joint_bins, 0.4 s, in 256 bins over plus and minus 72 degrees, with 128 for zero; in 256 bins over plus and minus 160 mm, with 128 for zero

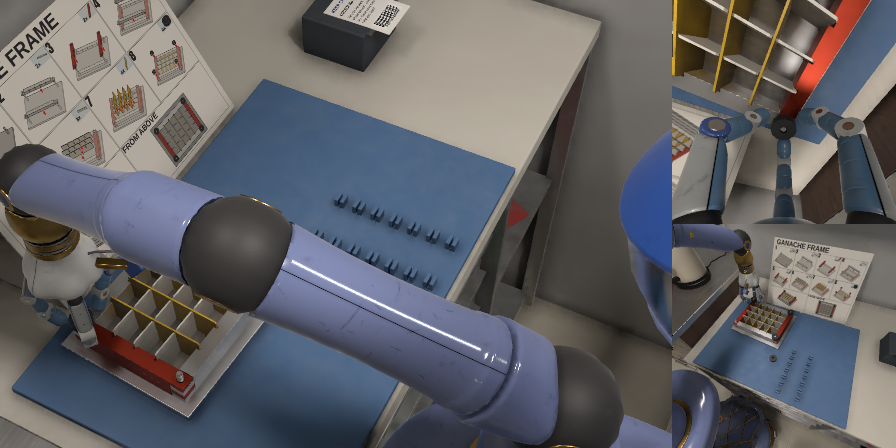R joints -24 53 -34 73 31 63 -97, 630 46 871, 0 1 -100, 11 99 1, 38, tips 0 -27 147, 23 14 147, -24 14 147. Torso joints 503. Base. Camera 6 505 1912, 31 -55 -78, -88 -48 -2

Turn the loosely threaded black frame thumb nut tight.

137 125 146 127 111 125 50 58 128 132 128 125 126 128 131 126 128 128 128 128 128
